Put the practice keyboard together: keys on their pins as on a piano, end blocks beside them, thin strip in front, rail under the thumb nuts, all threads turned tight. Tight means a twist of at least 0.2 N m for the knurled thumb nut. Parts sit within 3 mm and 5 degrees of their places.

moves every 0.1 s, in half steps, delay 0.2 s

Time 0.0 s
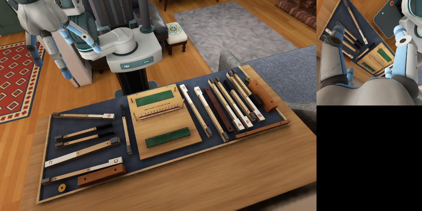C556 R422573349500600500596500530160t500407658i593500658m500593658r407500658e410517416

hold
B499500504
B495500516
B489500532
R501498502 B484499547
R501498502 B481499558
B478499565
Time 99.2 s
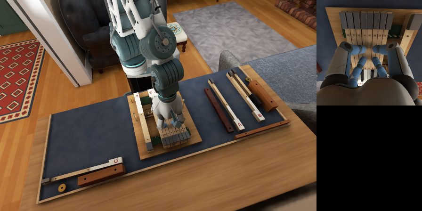C556 R501637321500600500412500547033t500474657i527500657m500526657r474500657e476519363

R501478502
R507462505500492500500
R516450510500478500500
R531454518500456500500
R549470529500434500500
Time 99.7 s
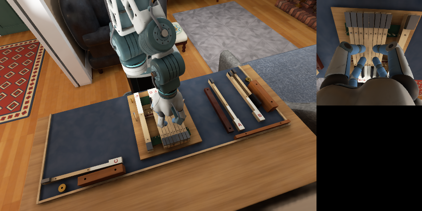C556 R502631322500600500410500543034t500473658i527500657m500526657r474500658e474518366

R560484536500420500500e504500507
R565486539501412502500
R566488541502408499500
R568492542502408499500
R568498542500408500500
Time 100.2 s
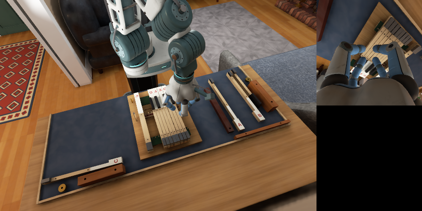C556 R516624330500600499402499480034t500473658i527500657m500526657r474500658e474517371

R566502541500408500500
R566508541500408500500
R566512541502408499500
R568514542502408499500
R568516542500408500500
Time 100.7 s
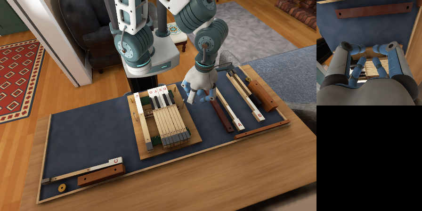C556 R533625341500600500449499414034t500473658i527500657m500526657r474500658e481518371

R566516541500408500500
R566516541500408500500
R566514541502408499500
R566514541502408499500
R564516538500412500500
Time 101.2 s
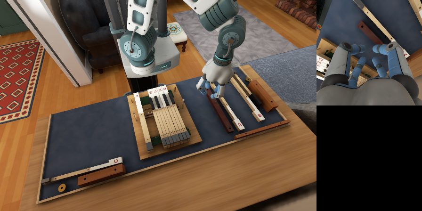C556 R551629352500600500530500405034t500473658i527500657m500526657r474500658e495520370

R557518536499420498500
R545524528499438498500
R530538519502458499500
R516542510502476499500
R507534502
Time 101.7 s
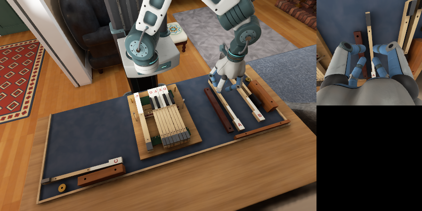C556 R565634360500600500584500445034t500473658i527500657m500526657r474500658e509524372

R500518500
hold
R500502500
hold
hold
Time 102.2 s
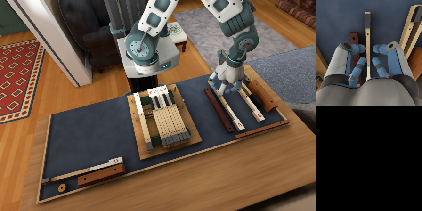C556 R567641361500600500587500451034t500473658i527500657m500526657r474500658e514526371

hold
R497512500
R497524500
R497528500
R500526500t500505500i495500500m500495500r505500500
R498520501
R500512500t500505500i495500500m500495500r505500500
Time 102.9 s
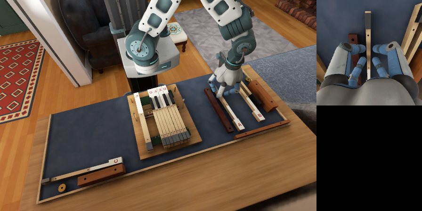C556 R566645361500600500587500451034t500473658i527500657m500526657r474500658e516528371

Rt500505500i495500500m500495500r506500500
R500502500t500505500i495500500m500495500r506500500
Rt500505500i498500500m500498500r501500500
Rt500506497i489500495m500490495r511500495
Rt500513492i478500488m500479488r522500487
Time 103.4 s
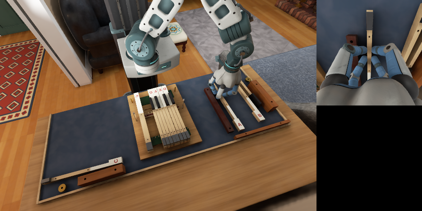C556 R566647361500600500587500451021t500480658i521500658m500520658r480500658e518529371

Rt500518488i470500481m500470481r530500481
Ri472500482m500472482r528500482
R500492500m500473483
R500478500t500516491i473500483
R496456498498502501500
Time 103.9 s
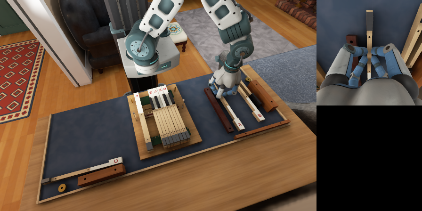C556 R566648361500600500587500451016t500483656i518500657m500518656r483500657e518529371

R495432497498506501500
R482428492500520500500
R465444480500540500500
R444464469500562500500
R435472461500578500500e433486489
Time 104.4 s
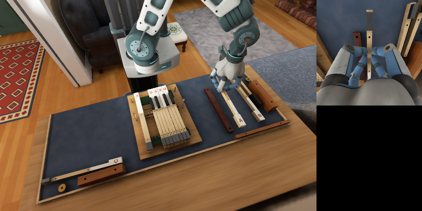C556 R564634360500600500582500443016t500483656i518500656m500518656r483500657e510524372

R427476457501586502500
R423478456501588502500
R424478457500588500500
R424476457500588500500
R422478458500588500500
